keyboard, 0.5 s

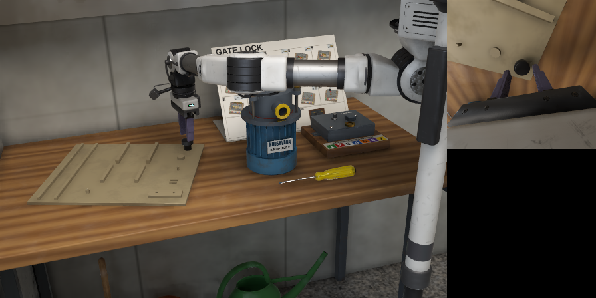R -138 603 1455, 0 100 1, -41 -1 91, 46. Base. Camera 663, -2 41 91, 100 5 0

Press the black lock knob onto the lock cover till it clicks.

> f19
